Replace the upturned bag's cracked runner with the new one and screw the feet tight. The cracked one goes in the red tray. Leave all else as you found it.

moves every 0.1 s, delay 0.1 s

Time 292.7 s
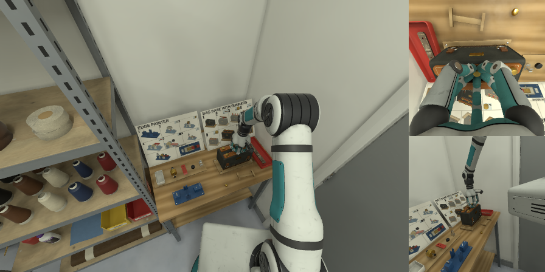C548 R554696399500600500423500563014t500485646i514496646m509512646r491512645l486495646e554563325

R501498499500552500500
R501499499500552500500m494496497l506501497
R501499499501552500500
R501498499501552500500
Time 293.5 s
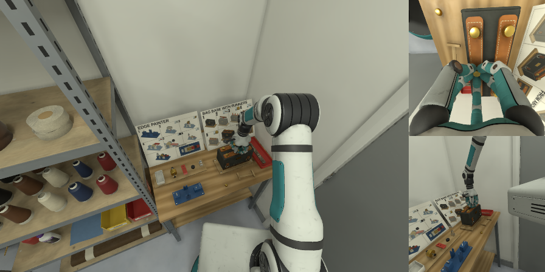C548 R554696399500600500564500577013t500485646i514496646m508512646r491512645l486495646e554563325

R501499499500551500500
R501499499501551500500i496502498m495495496
R501499499501552500500
R501499498500552500500
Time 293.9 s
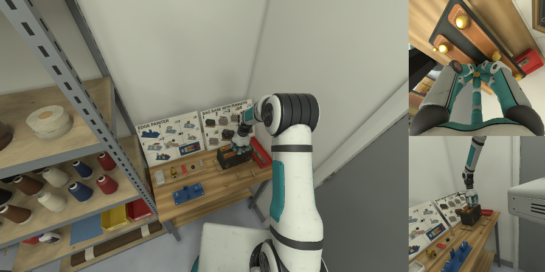C548 R554696399500600500599500510013t500485646i514496646m508512646r491512645l486495646e554563325

R501499499500552500500
R501499499500552500500
R501499498500552500500r503496498
R501499498500552500500
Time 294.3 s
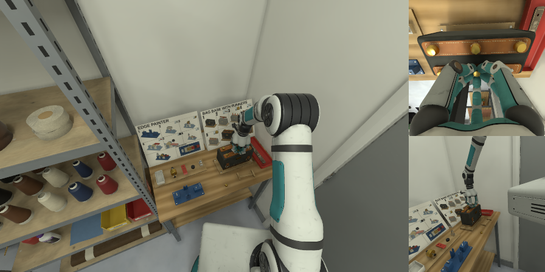C548 R554696399500600500577500437013t500485646i514496646m508512646r491512645l486495646e554563325

R501499499500552500500
R501499499501538500500
R501499499501517500500
R501499499500504500500i497502498m496496497r502497498l505501498
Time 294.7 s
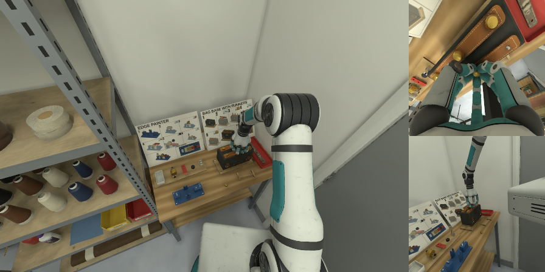C548 R554696399500600500525500403013t500485646i514496646m508512646r491512645l486495646e554563325

R501499499t500502499i498501499m497497498r501498499l504501499
hold
Rt500501499i499501499m498499499r501499499l502501499
R501499499500499500500t500500499i499500500m500499500r501500500l500500499
R501499499500495500500t500499500i501500500m500501500r500501500
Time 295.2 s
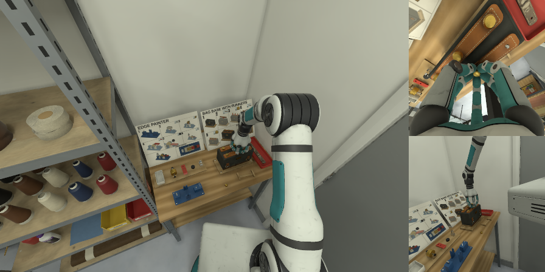C548 R554696399500600500524500403014t500485646i514496646m509512646r491512645l486495647e554563325

R501499498500488500500m500501500l499500500
R501499498500476500500t500499501i501500500m501501500r499501500l499500500
R501499499500461500500t500498500i502499500m501501500r499501500l498500500
R500499499500452500500t500497500i503499500m502502500r498502500l497499500
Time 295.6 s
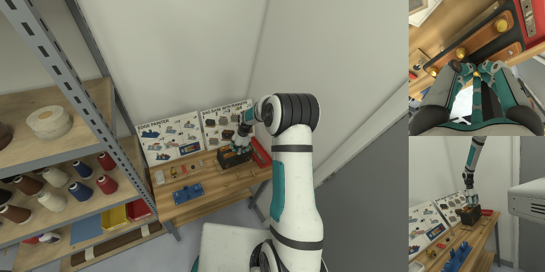C548 R554696399500600500550500413017t500484646i515495646m509513646r490513646l484494646e554563325

R500499499500450500500i502499500r499501500l498499500
R501499499500449501500t500498500i502499500m501502500r499501500l498499500
R501499499500449501500i502499500m501502500r499502500
R501499499500449500500t500499500r499502501l499500500
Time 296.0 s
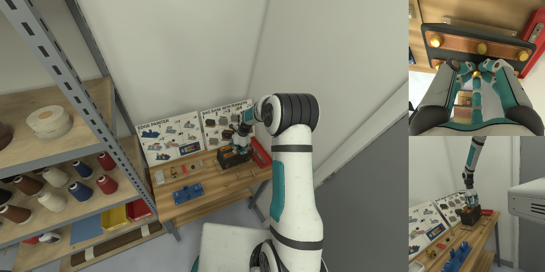C548 R554696399500600500596500472021t500481646i518494646m511515646r489515645l482494646e554563325

R501499499500449500500l499500500
R501499499500449500500t500499501i501500501
R501499498500450500500
R501499498500450501500
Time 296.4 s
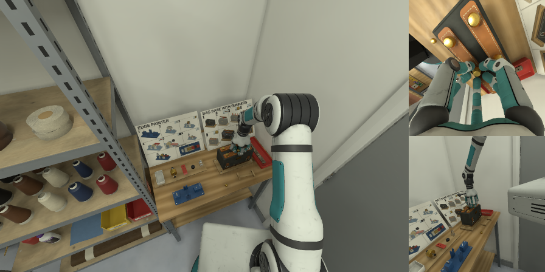C548 R554696399500600500588500547024t500480646i520494646m512516646r488517646l481494646e554563325

R501499499500449501500
R501499499500449500500
R501499499500449500500m501500500
R501499499500449500500
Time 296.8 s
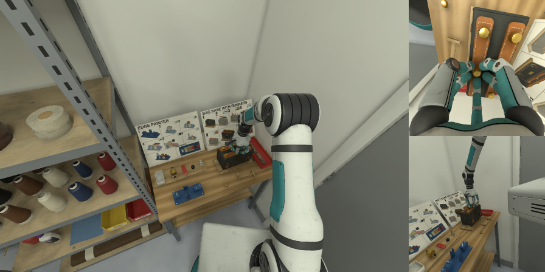C548 R554696399500600500531500595025t500479647i520494647m512516646r488517646l481494646e554563325

R501499499500450500500
R501499499500450500500
R501499499500449500500
R501499499500449500500
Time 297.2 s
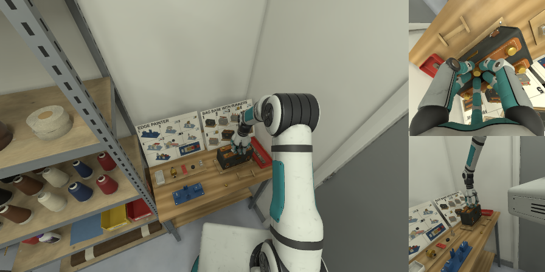C548 R554696399500600500457500590025t500479647i520494647m512516646r488517646l481494646e554563325

R501499499500449500500
R500499499500449500500
R500499499500449501500
R501499498500450501500
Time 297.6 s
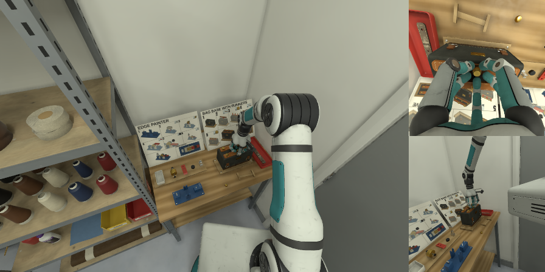C548 R554696399500600500406500534025t500479647i520494647m512516646r488517646l481494646e554563325

R502499498501450500500
R501499499501449500500
R500499499500449500500
R501499499500449500500
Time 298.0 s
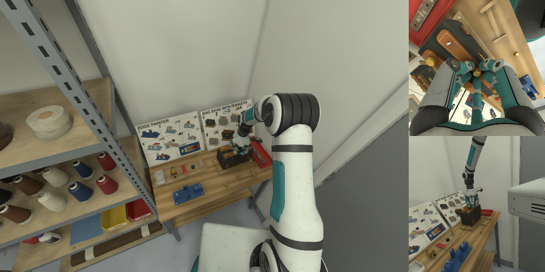C548 R554696399500600500409500459025t500479647i520494647m512516646r488517646l481494646e554563325

R501499499500449500500
R501499499500450500500
R501499499500456500500
R501499499501475500500
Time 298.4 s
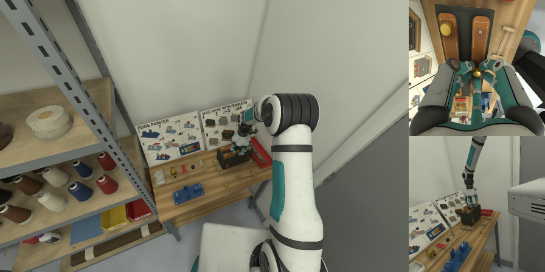C548 R554696399500600500461500408025t500479647i520494647m512516646r488517646l481494646e554563325

R501499499501492500500
hold
hold
Rt500503499i497501499m499499500r501498500l501501500
R501499498500501500500t500506499i495501499m497497500r503496500l504501500
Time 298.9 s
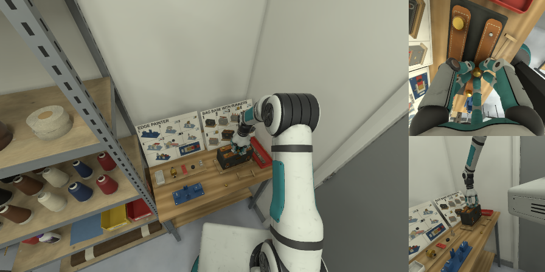C548 R554696399500600500475500403025t500479647i520494647m512516646r488517646l481494646e554563325

R501499498500502500500t500505500i495501500
R501499499500505500500t500504500i496501500m497497500r503496500l504501500
R500499499500522500500t500500499i499500500m500499500r501499500l501500500
R500499499500541500500t500503498i496501497m498497498r503496497l504502498
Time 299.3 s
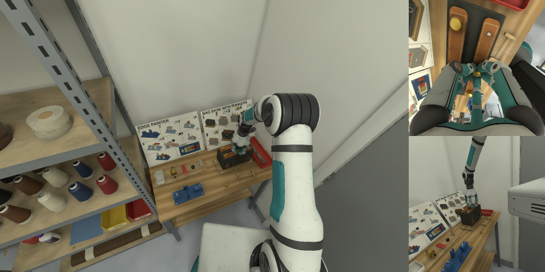C548 R554696399500600500467500405016t500485647i515495647m510513646r491513647l484495646e554563325

R501499499500550501500i496502497m498497497r503495496l504502497
R501499499500552501500t500504499i494503497m496495497r503494497l506502497
R501499499500552500500t500504498r503494497
R501499499500552500500
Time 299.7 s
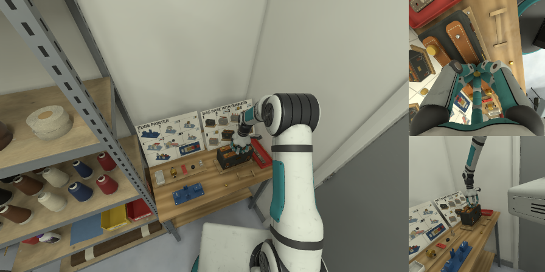C548 R554696399500600500412500453013t500485646i514495646m509512645r492512646l486496645e554563325

R501499498500552500500i495504497
R501499498500552500500
R501499499500552500500l505500498
R501499499500552500500
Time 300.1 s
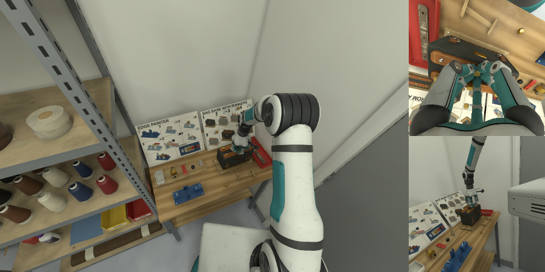C548 R554696399500600500404500529013t500486645i514495646m509512645r492512646l486496645e554563325

R501499499500552500500
R501499499500551500500
R501499499500551500500
R501499499500552501500
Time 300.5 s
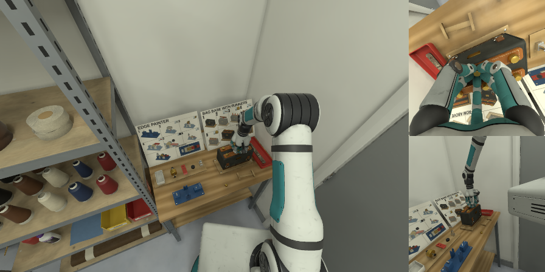C548 R554696399500600500453500588013t500486645i514495646m509512645r492512646l487495645e554563325

R501499499500552501500
R501499499500552500500
R500499499500552500500
R500499499500552500500
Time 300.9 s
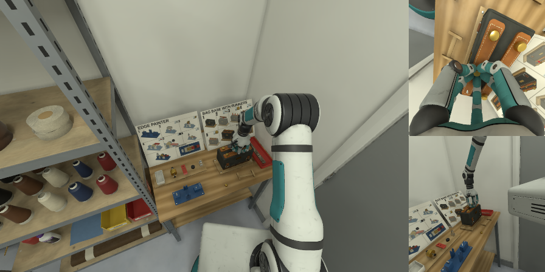C548 R554696399500600500529500596013t500486645i514495646m509512645r492512646l487495646e554563325

R501499499500552500500
R501499499500552500500
R501499499501552500500
R501499499501552500500
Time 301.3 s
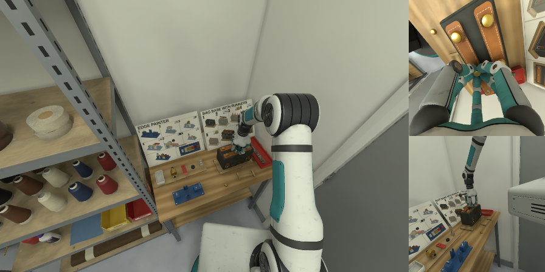C548 R554696399500600500588500547013t500486645i514495646m509512645r492512646l487495646e554563325

R501499499500551500500t500503499m498496498r503494497l505502497
R501499499500551500500
R501499499500552500500
R501499499500552500500l505501497
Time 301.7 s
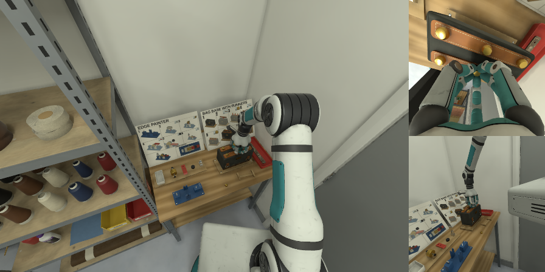C548 R554696399500600500596500471013t500486646i514495646m509511645r492511646l487496645e554563325

R501499499500552500500
R501499499500552500500
R501499499500552500500
R501499499501538500500
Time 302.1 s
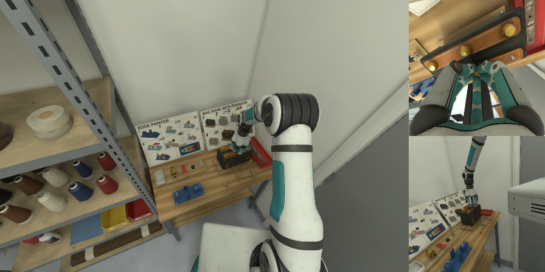C548 R554696399500600500547500412012t500486646i514495646m509511645r492511646l487495645e554563325

R501499499501517500500
R501499499500504500500
hold
Rr503495497l504501498
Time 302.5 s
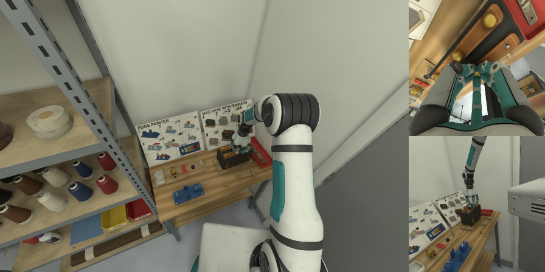C548 R554696399500600500524500403012t500486646i514496646m509511645r492511646l487495645e554563325

Rt500501499i498501499m499498499r502498498l502500499
R501499499500499500500t500499500i500499500m501500500r499500500l499500500
R501499499500495500500i501500500
R501499499500488500500t500499500i501500500m501501500r499500500
R501499499500476500500t500499500i501500500r500501500l499500500
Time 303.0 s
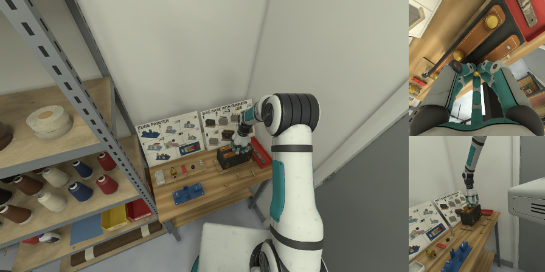C548 R554696399500600500529500404015t500485646i514495646m510512646r490512646l486495645e554563325

R501499499500461500500t500498500i502499500m501502500r500502500l498499500
R501499498500452500500t500497500i503499500m502503500r499503500l497499500
R501499498500450500500m501502500
R501499499500449500500t500498500r498502500
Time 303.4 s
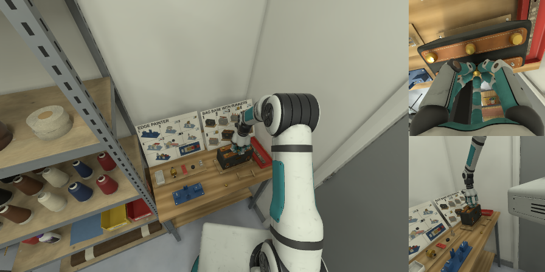C548 R554696399500600500578500438020t500482646i517494646m511514646r490514646l484494645e554563325

R501499499500449501500t500498501i502500501m501502501l498500501
R501499499500449501500r499501500
R501499499500449500500i502499501l498500501
R500499499500450500500
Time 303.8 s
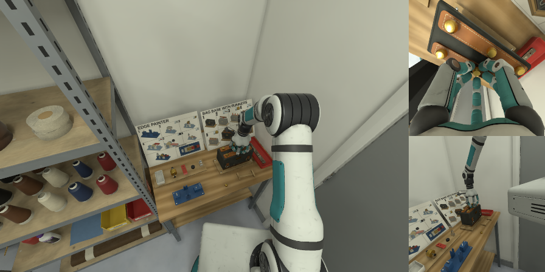C548 R554696399500600500600500510024t500480647i518494646m512516646r488516646l482494646e554563325

R500499499500450500500
R501499499500449500500
R501499498500449501500
R501499498500449501500
